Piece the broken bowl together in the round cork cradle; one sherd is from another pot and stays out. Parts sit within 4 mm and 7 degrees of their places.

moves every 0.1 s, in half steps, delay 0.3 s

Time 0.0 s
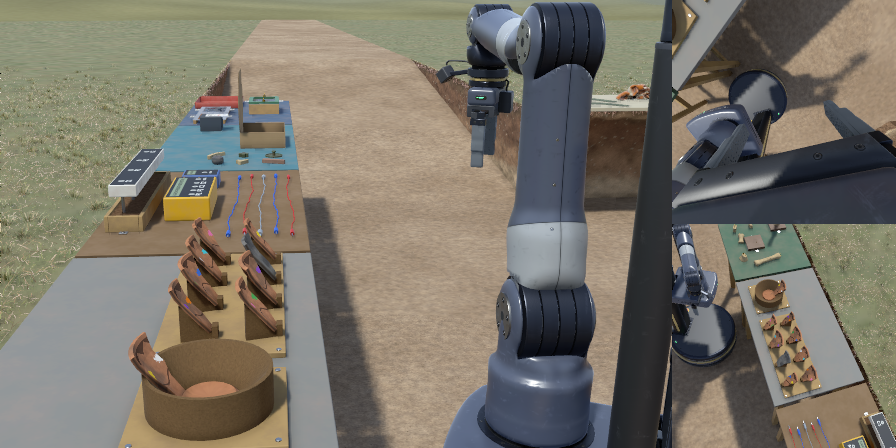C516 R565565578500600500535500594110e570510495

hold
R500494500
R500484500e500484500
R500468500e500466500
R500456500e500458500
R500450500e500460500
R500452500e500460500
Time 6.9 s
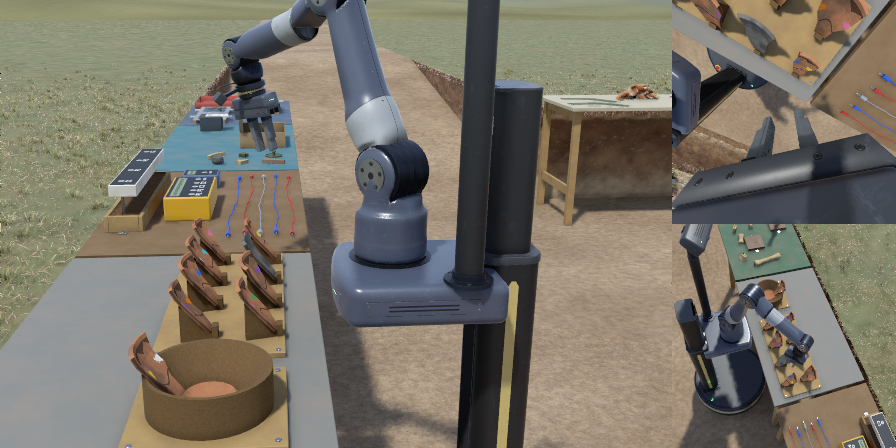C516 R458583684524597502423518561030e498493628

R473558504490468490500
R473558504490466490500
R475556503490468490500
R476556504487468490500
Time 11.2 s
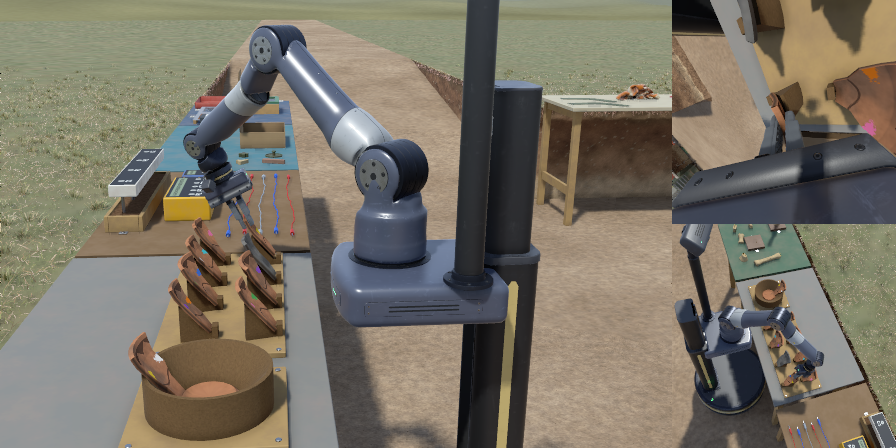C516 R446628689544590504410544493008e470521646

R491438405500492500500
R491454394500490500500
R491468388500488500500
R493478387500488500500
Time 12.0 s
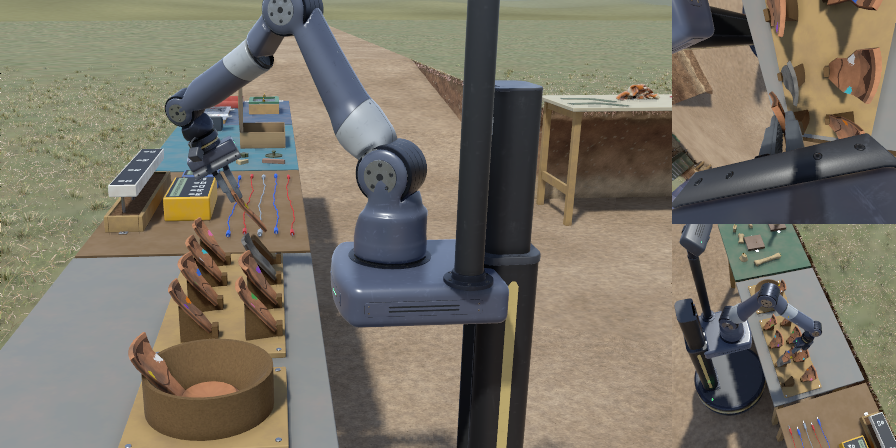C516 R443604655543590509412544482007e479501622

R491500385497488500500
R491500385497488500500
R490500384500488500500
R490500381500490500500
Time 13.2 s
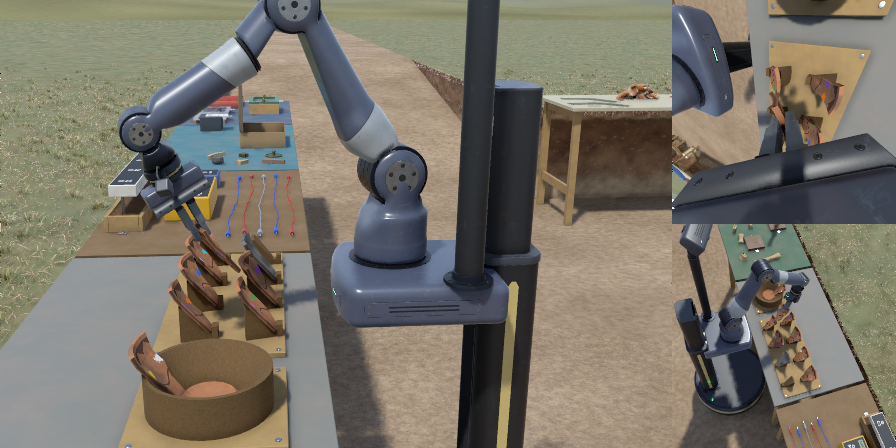C516 R437602579539590521421544458007e478499586

R491502385497488500500
R493504387499488501500
R493506387500488500500
R493512387500488500500
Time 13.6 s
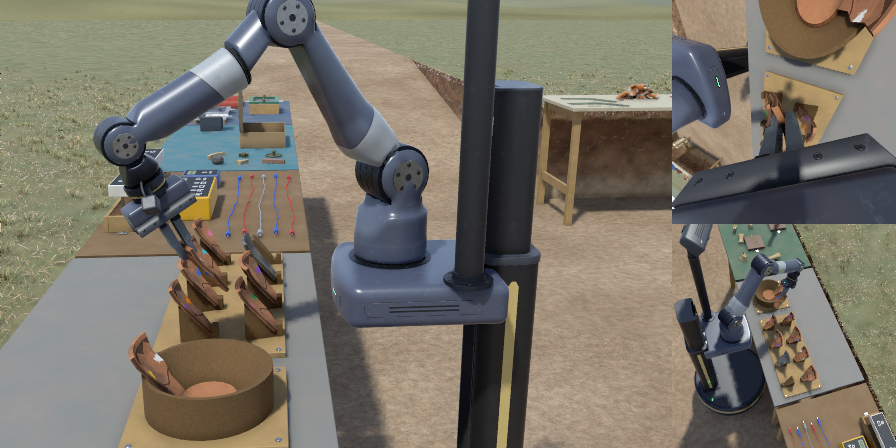C516 R435602553537590525425544451007e475505573

R491520391499488501500
R493530392499488501500
R494544400499490499500
R494558411499492499500
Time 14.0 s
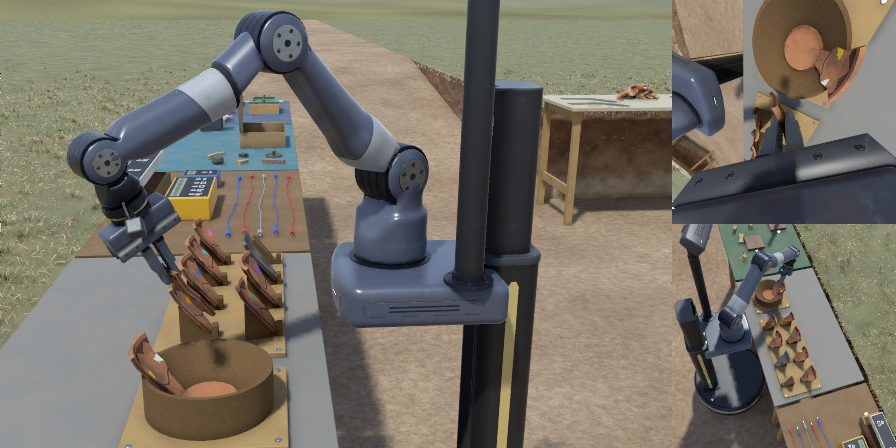C516 R433604527534590528430544444007e472515558

R495566435
R498564463499498501500
R499550484499498501500
R499532496
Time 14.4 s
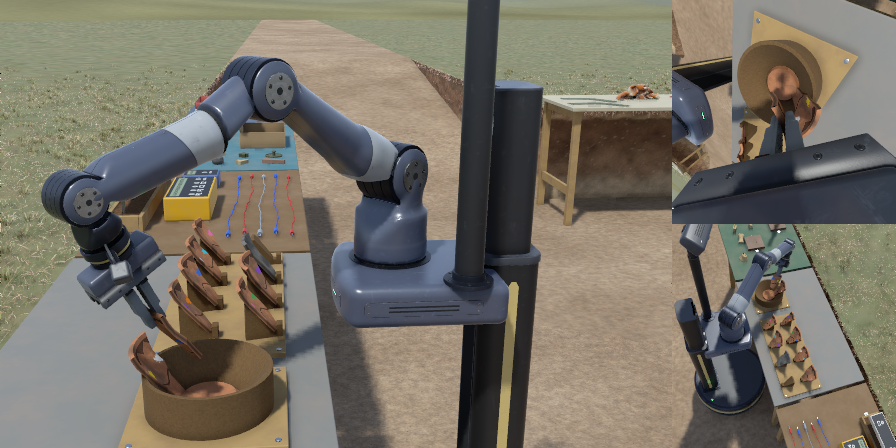C516 R432613505532590531435544439007e469533543

R501516501
hold
hold
R500496503
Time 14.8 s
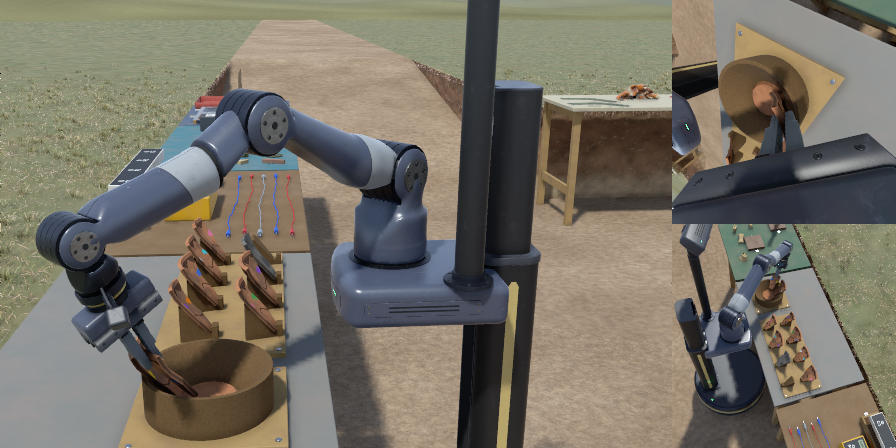C516 R431625499531590531435544437007e467543538

hold
R499500501
R496504501501500501500
R493504501503498503500
R494504500503498503500
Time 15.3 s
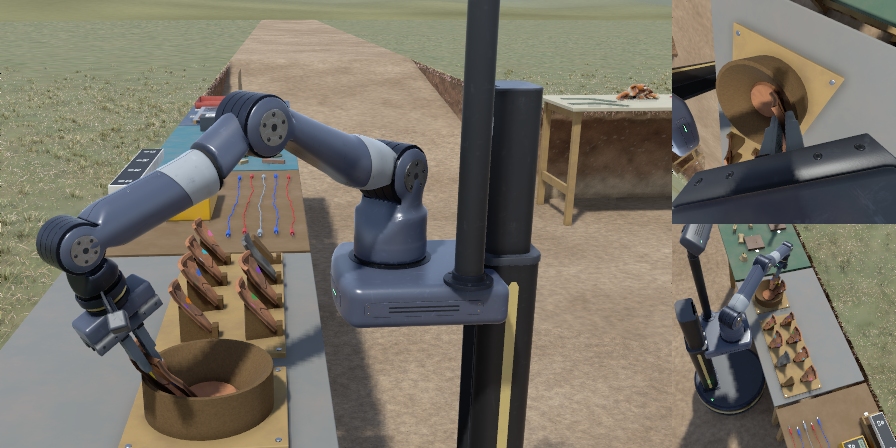C516 R431625499531590530435544437007e467543538

R497504500
R496504501501500501500
R497506503
R499508504
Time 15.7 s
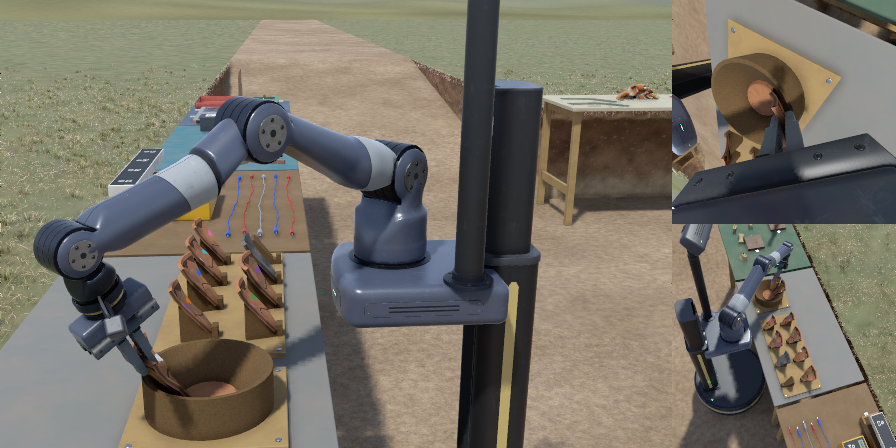C516 R429627499530590532435544438007e467546538

R500506506
R501506504
R501504504
R501504501500500500523
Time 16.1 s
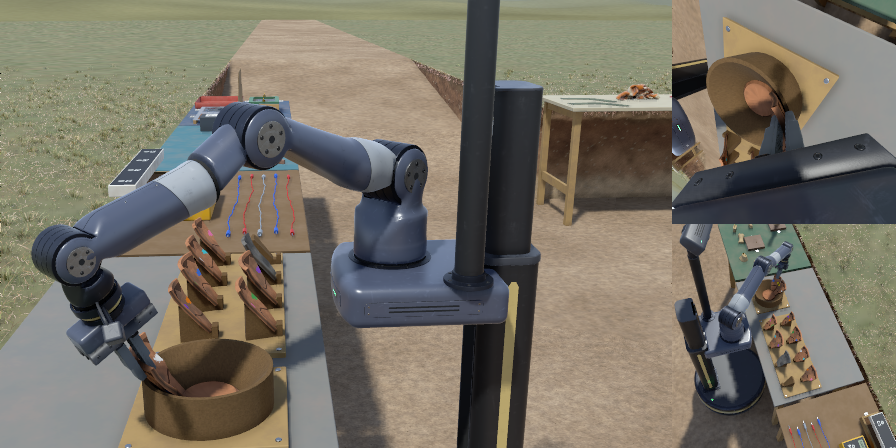C516 R428629499529590533435544438007e466548537

hold
R501500501
hold
hold
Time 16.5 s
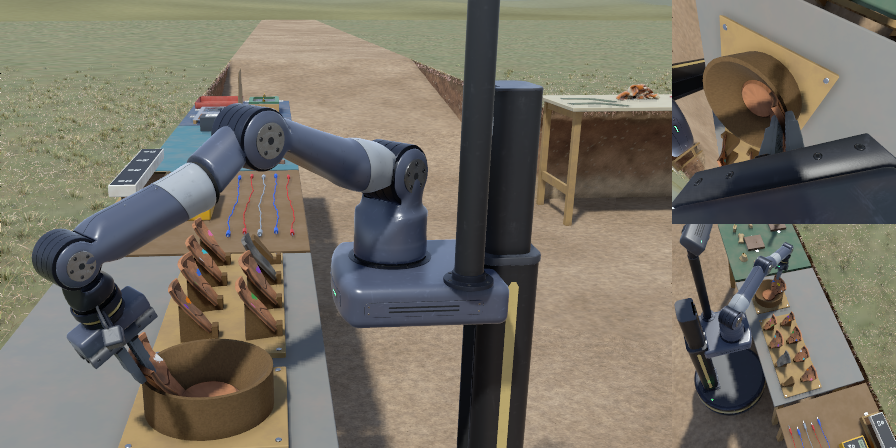C516 R428630499529590533435544438008e466548537

hold
hold
hold
hold
hold
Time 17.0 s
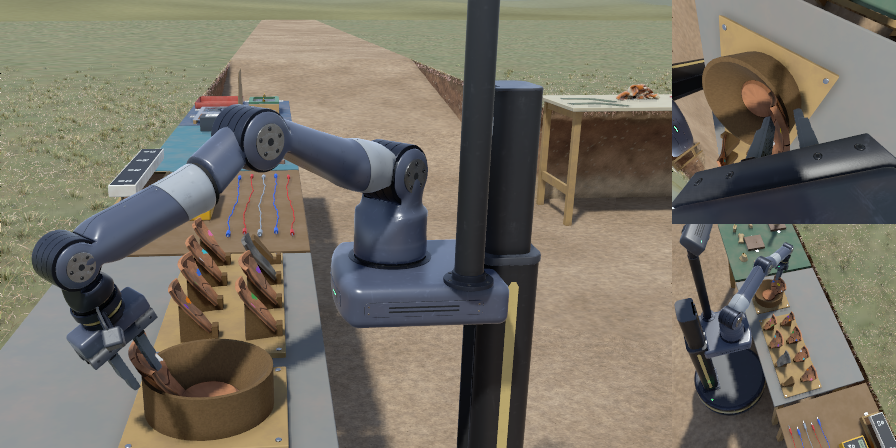C516 R428630499529590533435544438030e466548537

R503498506
hold
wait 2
R497482497
R493464496
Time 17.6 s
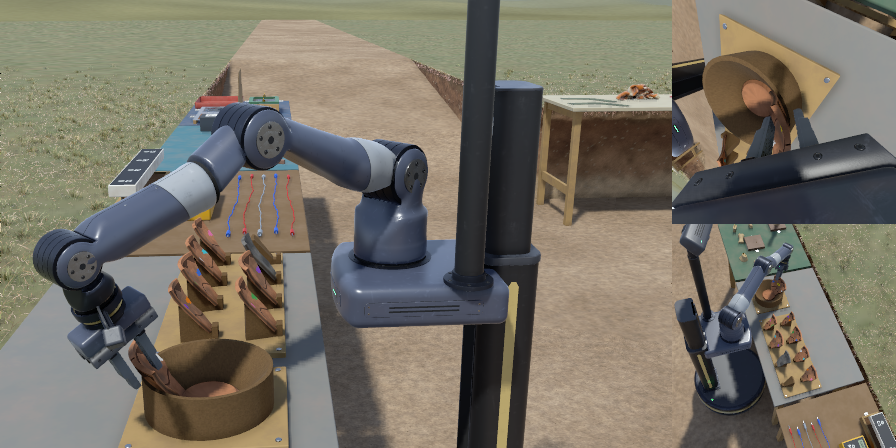C516 R428630500529590533435544438030e466548537

R491448511
R491438534499504501500
R491444565499510501500
R492460589499514501500
R492474603499516501500
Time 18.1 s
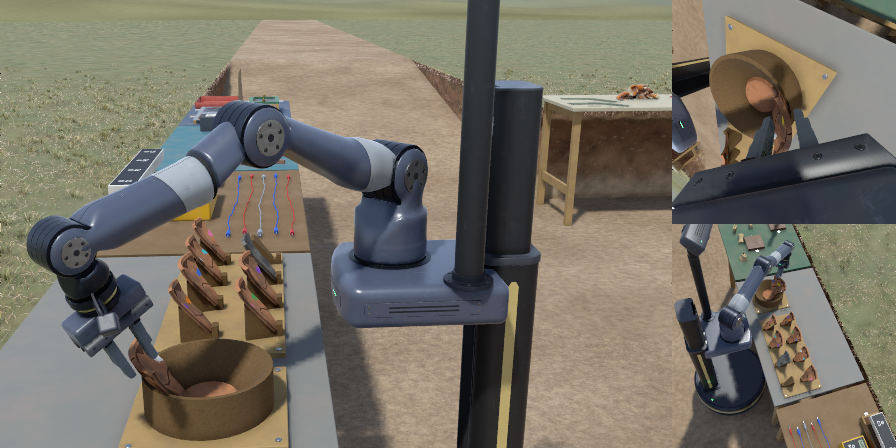C516 R427624500529590533435544438030e466546538

R492480606499518501500
R493484607499520501500
R493488607499520501500
R493490607499518501500
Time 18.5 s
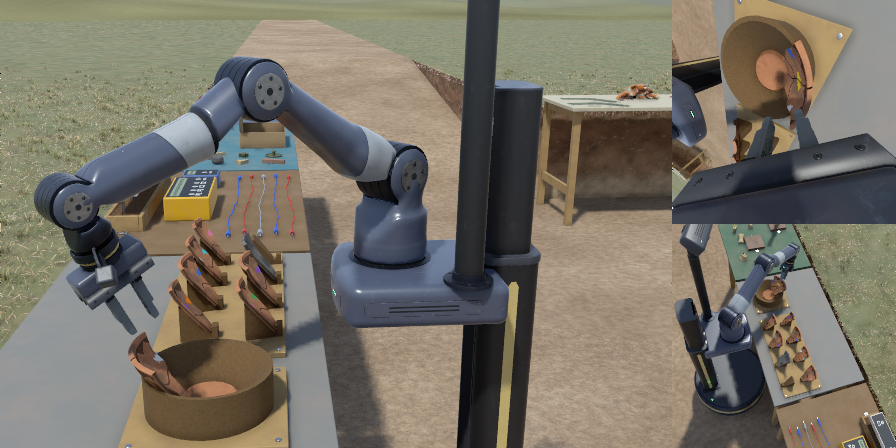C516 R424615517531591529429542444030e466529550

R492492606499518499500
R492494606499520499500
R492496606500520500500
R492498606500518500500
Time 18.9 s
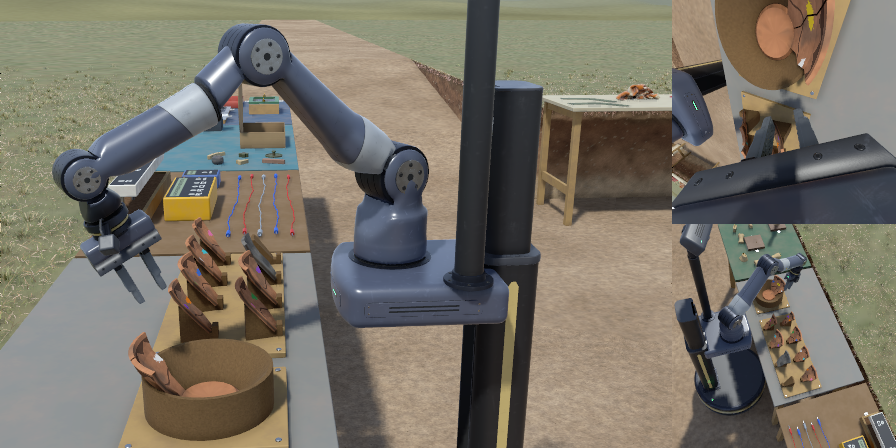C516 R422613540534591522421541454030e465518564

R492500606500518500500
R492502606500518500500
R492504606499520499500
R493506605500520497500
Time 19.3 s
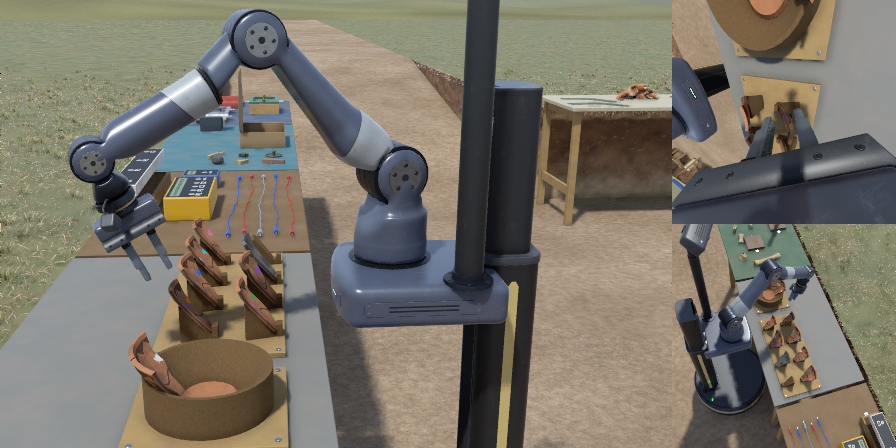C516 R420612563538591516415541466030e464513578

R493508605500518497500
R492512603501518499500
R492516603501518499500
R493522593500514497500
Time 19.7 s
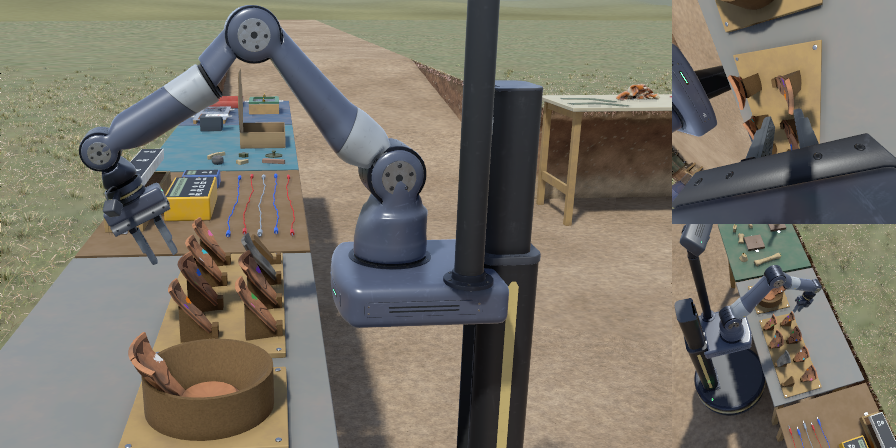C516 R418613586541591509412542479030e462512591

R496526579501510499500
R501528552
R503524528
R501514510500500500500
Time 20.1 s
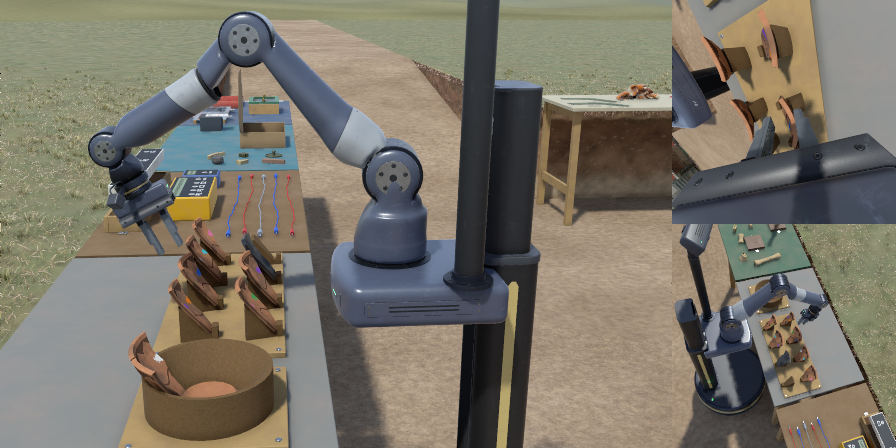C516 R416617608543590504410543491030e458515603

hold
hold
hold
hold
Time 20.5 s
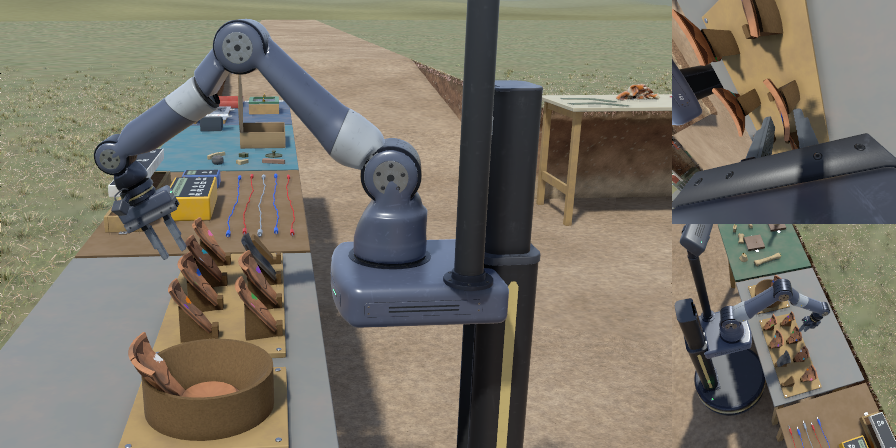C516 R416622616544590503410544493030e456518607

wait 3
R508514500
R517530500
R521534502
R518530502
R514524500
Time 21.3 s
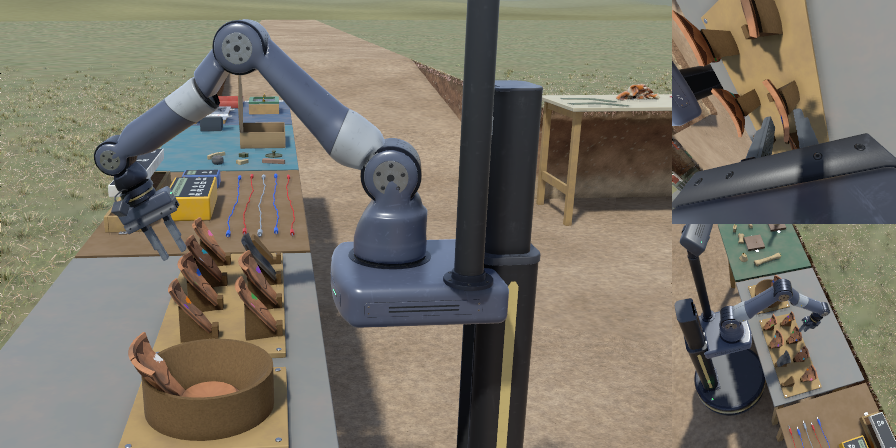C516 R416623616544590503410544493030e456518607

R510518502
hold
hold
hold
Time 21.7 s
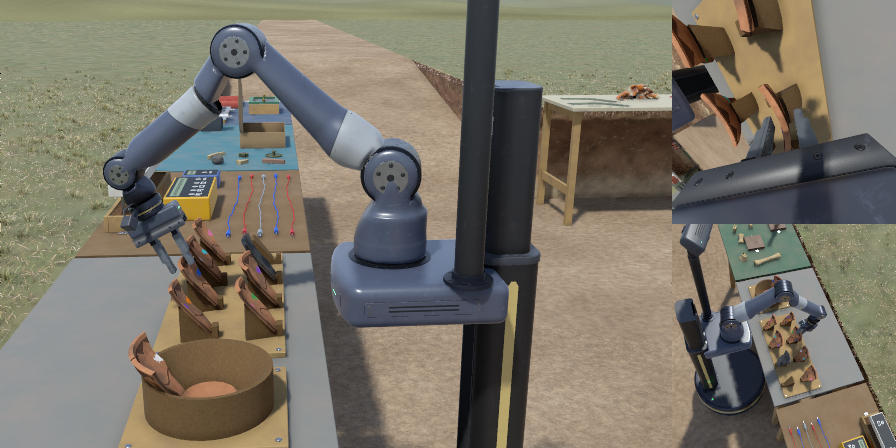C516 R419630616544590503410544493030e454520608

R503498500499500501469
hold
hold
R500500500
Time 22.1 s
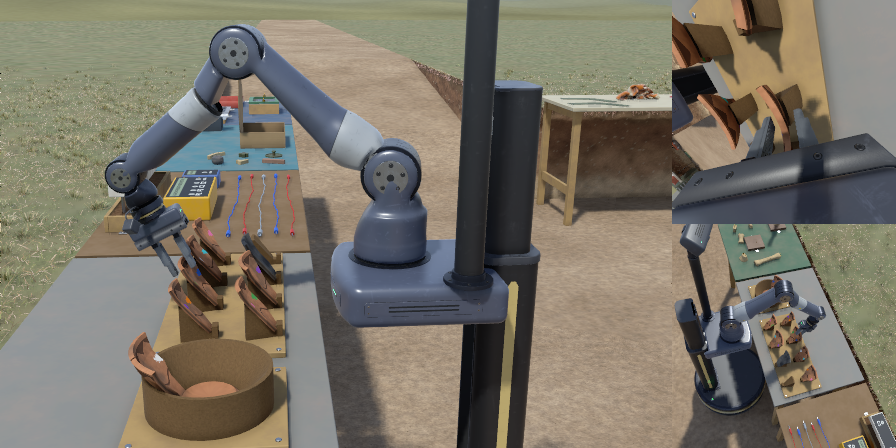C516 R420632616544590503410544493030e454520608

hold
R500500500501500501500
hold
hold
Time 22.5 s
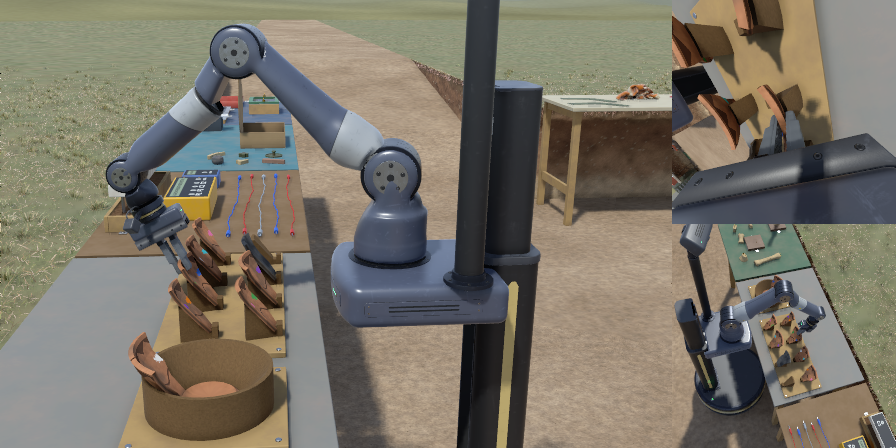C516 R420631616544590503410544493009e454520608

R500484500
R500466497
R506448477500496500500
R510440453500492500500
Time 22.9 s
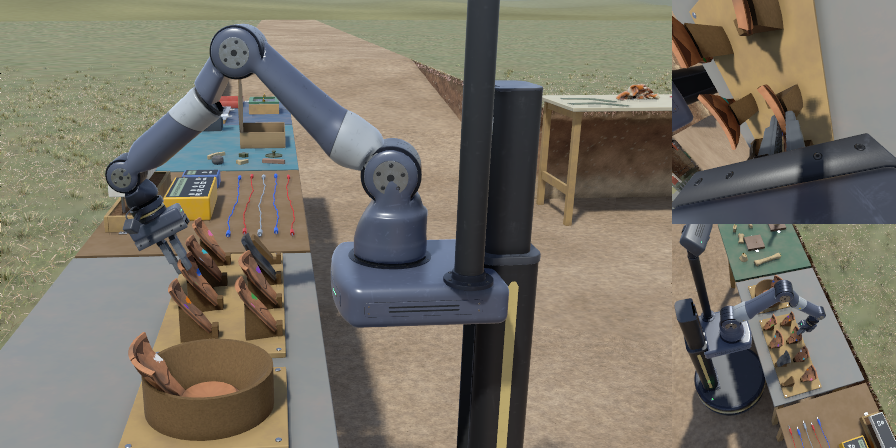C516 R420631616543590503410544493009e454520608

R515448429500484500500
R519460411500474497500
R521472401500468497500
R521480398500464500500
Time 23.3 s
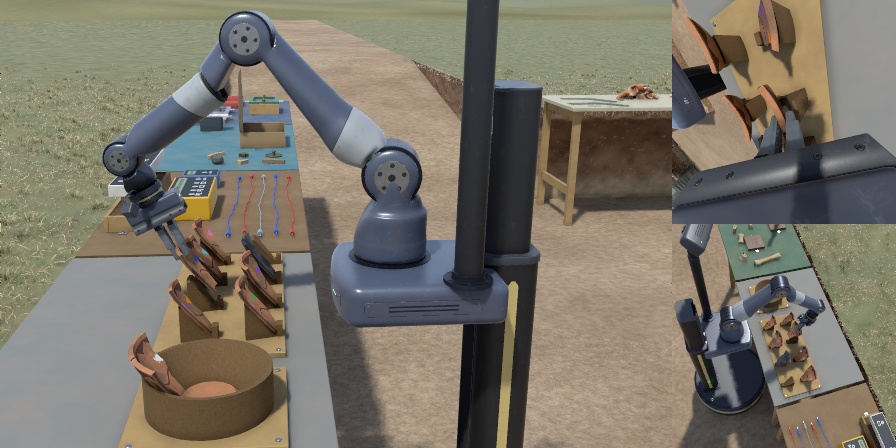C516 R421620609542590505410543489009e459514604

R522486400499464501500
R524490401499464499500
R522492400499464499500
R522494400500464500500
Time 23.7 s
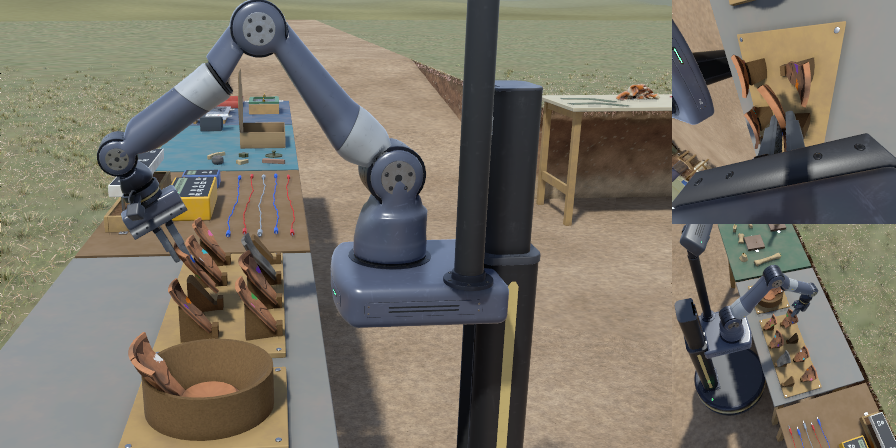C516 R425615587540590516416543467009e465509591

R524496401500464500500
R525498400499464499500
R525498403499464499500
R525500403500464500500
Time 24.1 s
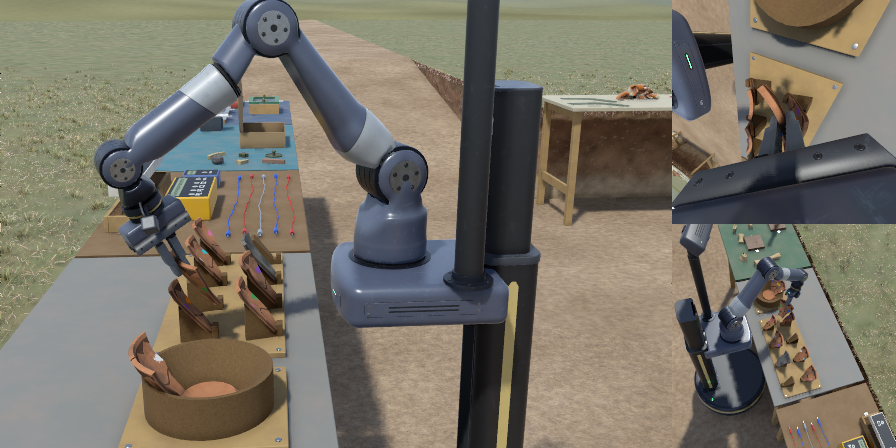C516 R430614565534590527429544445009e469508577

R526500401500464500500
R526500401499462499500
R526500401497462500500
R526502404499464501500
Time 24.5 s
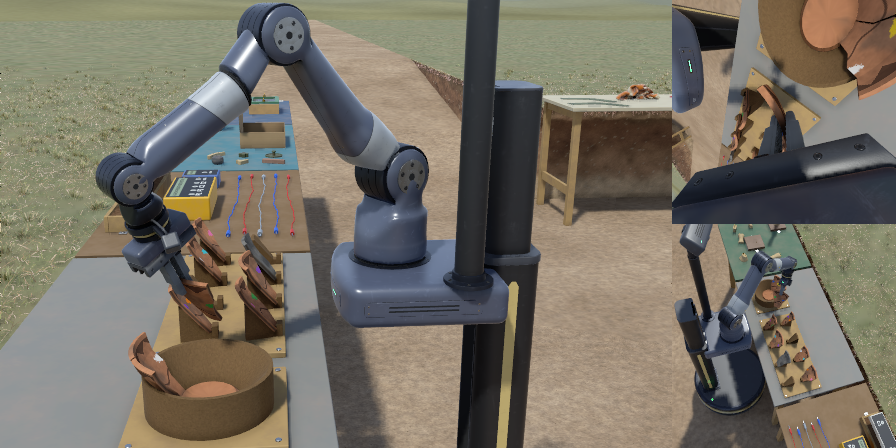C516 R436614543526590536447544428009e474510564

R528506406500464500500
R526508404500464500500
R528512406500464500500
R526518410499466499500
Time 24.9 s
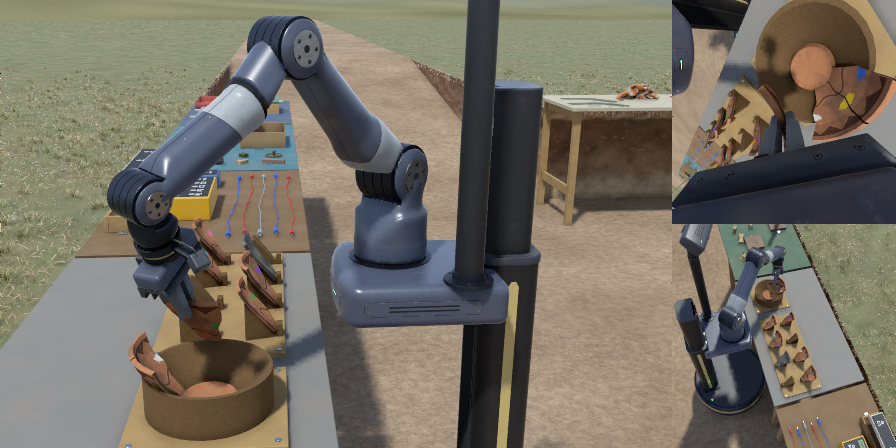C516 R441615521515590541469544416009e479515551

R523526421500472500500
R518534435499482501500
R512532461499490501500
R504526484
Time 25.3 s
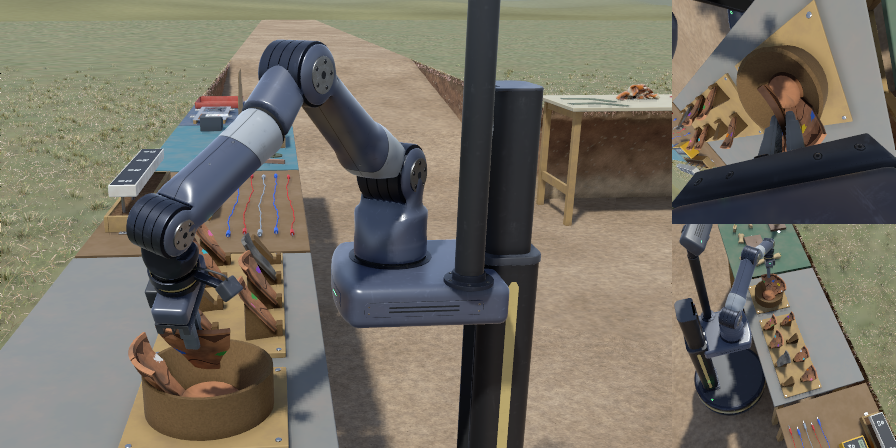C516 R447618500504590544493544411009e484524538

R501514496
hold
hold
hold
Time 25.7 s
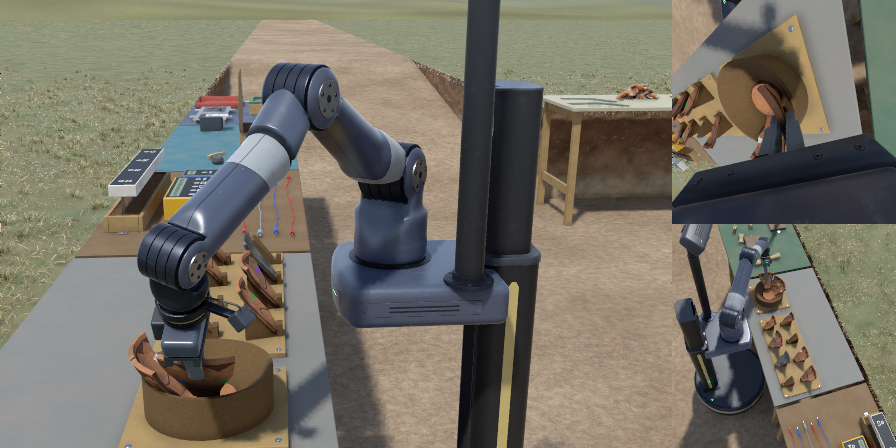C516 R449625492500590544498544410009e486532531

hold
hold
R501498504
hold
R500496503
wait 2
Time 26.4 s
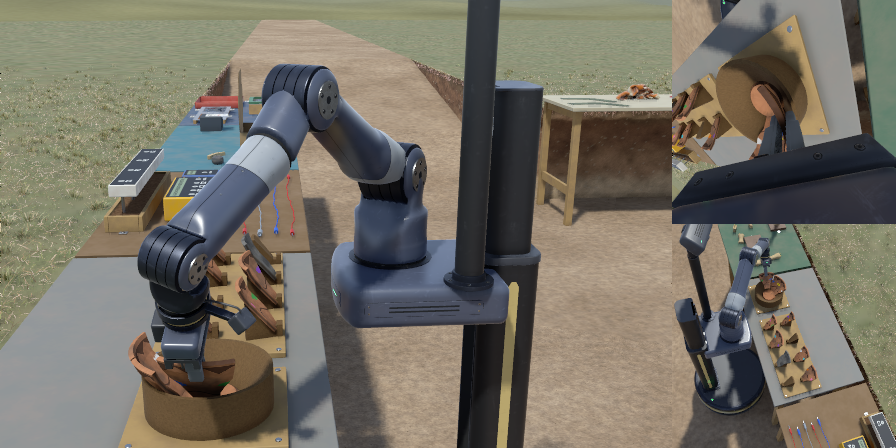C516 R449625492500590544498544410009e486532531

hold
R500502500501500499500
R500504497
R500506497
R500506500
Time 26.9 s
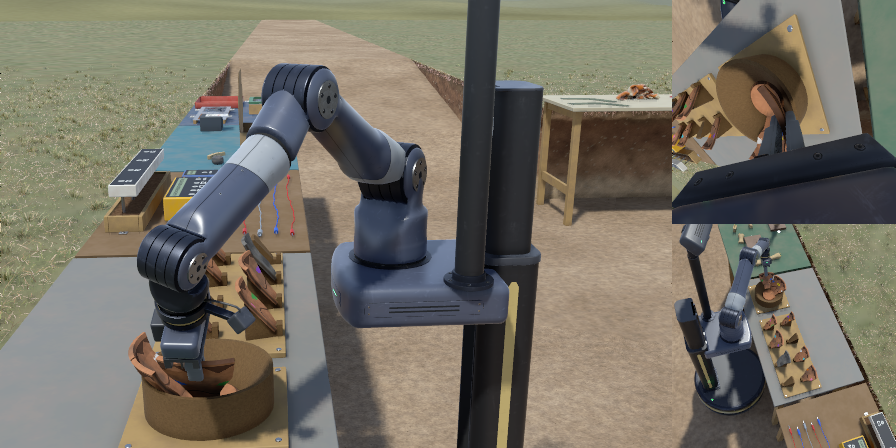C516 R449625492500590544498544410009e486532531

R499508501501500499500
R499508501
R499508501
R499508501
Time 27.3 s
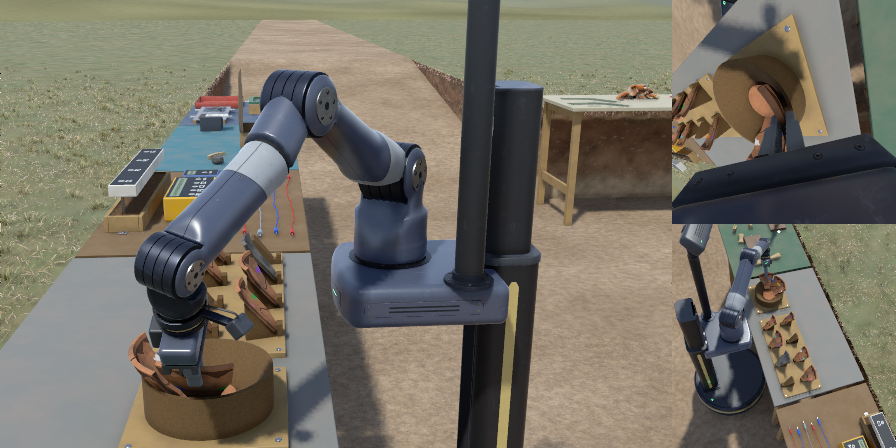C516 R448627491501590544499544410009e485534530

R497508503
R499508504
R500506503
R501504501499500499521
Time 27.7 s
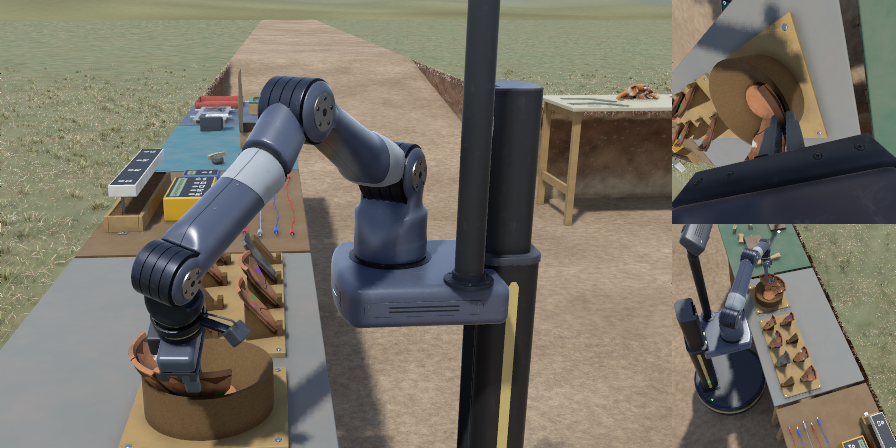C516 R448629491502589545499545411009e484536529

hold
hold
hold
hold
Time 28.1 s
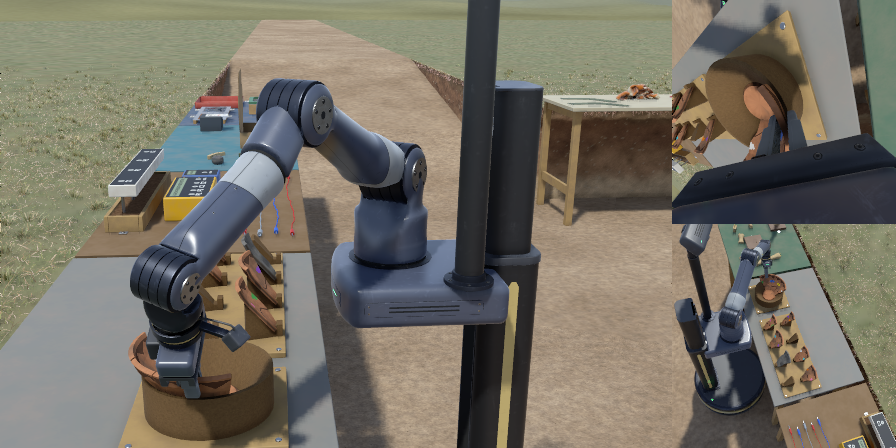C516 R448631491502590544499544410017e484537529

hold
R500484497
R499466493
R497444506499502501500
R493432527499504501500
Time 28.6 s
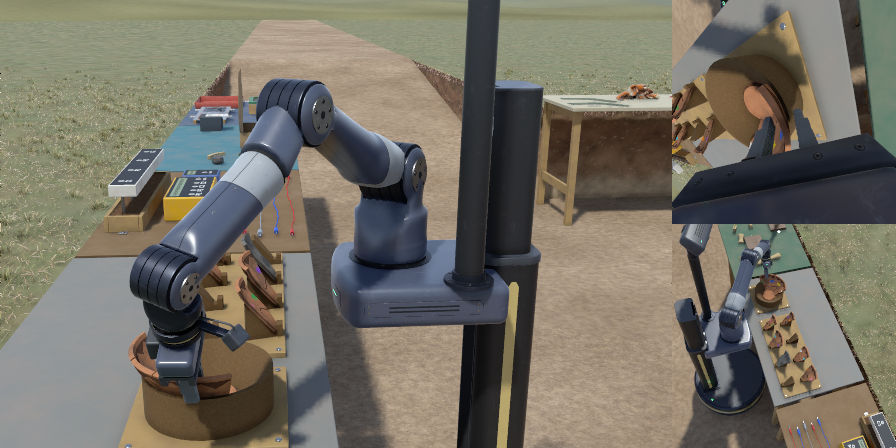C516 R448631491502590544499544410030e484537529

R485438562497510503500
R481452595497518503500
R479464610494526503500
R478472612493530504500
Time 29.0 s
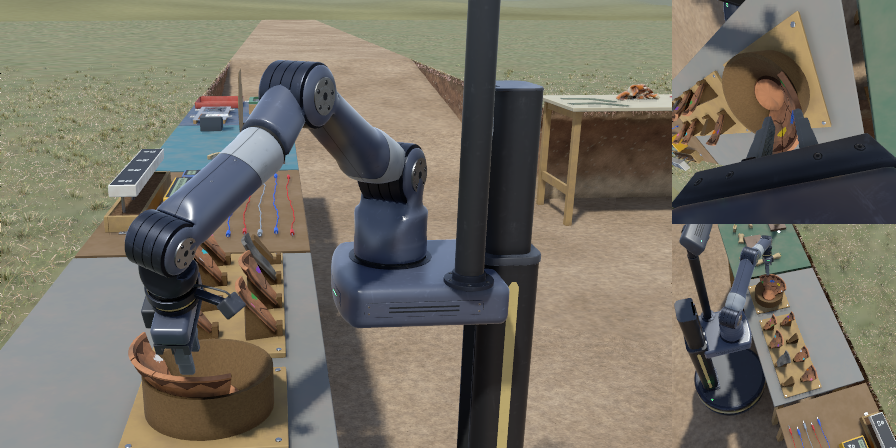C516 R446619494502590543497543410030e485531532

R478476614493532504500
R478480614494532503500
R478484614496532501500
R478486614496532501500
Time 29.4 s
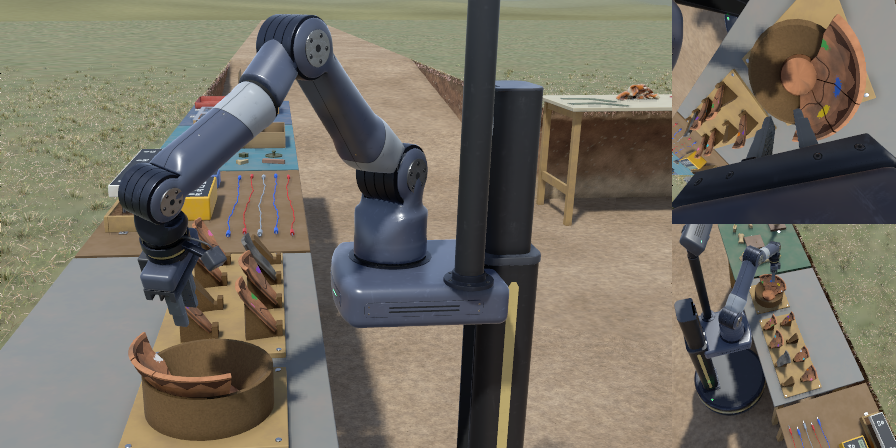C516 R441612518508592538477539411030e483515548

R476488616496532501500
R478490614497532500500
R476492616497532500500
R476494616500532500500
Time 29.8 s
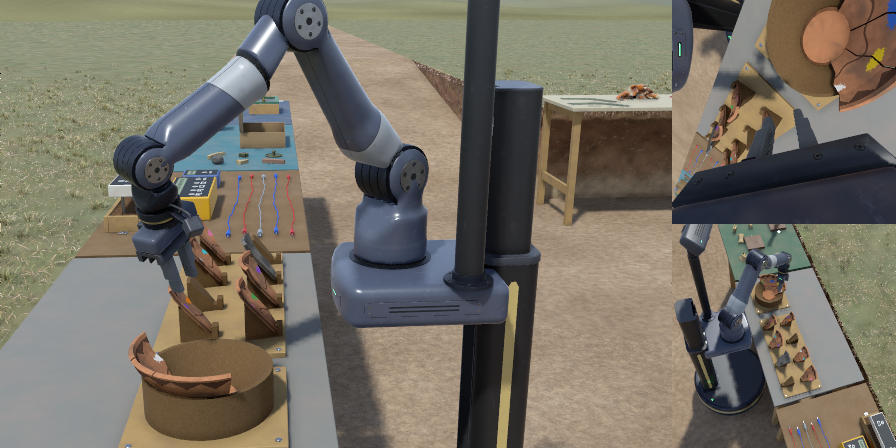C516 R436609543515594531456535417030e481505564

R476496616500532500500
R478498614499532499500
R476498616500532497500
R476500616500532497500
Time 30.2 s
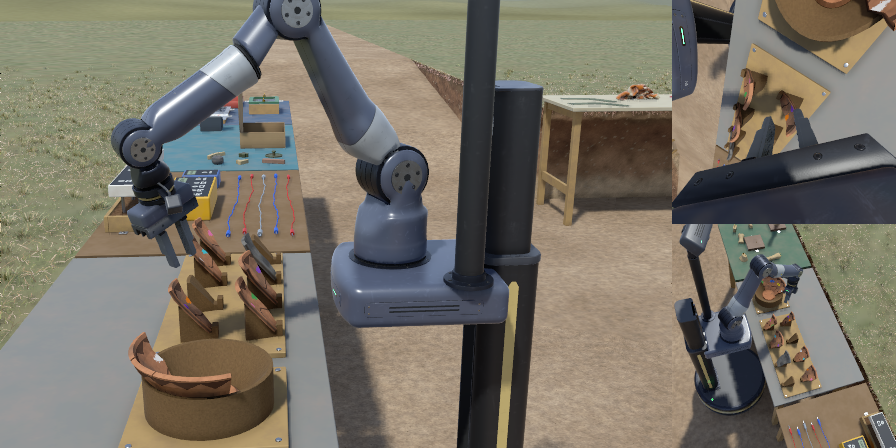C516 R430608568523594525437533430030e478501578

R476502616503532497500
R478504614503532497500
R476506613501530496500
R476508613503530494500
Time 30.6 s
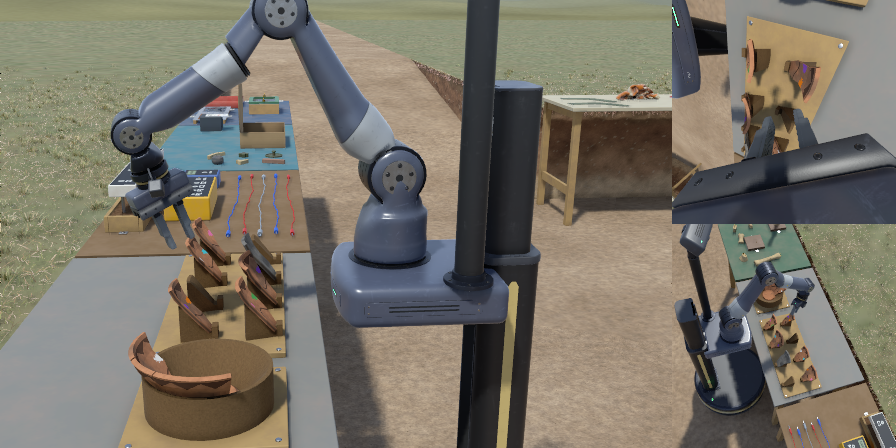C516 R425608593530594517422534448030e474501591

R478512614504532493500
R478516614506532494500
R478522612504530496500
R479526607504526496500
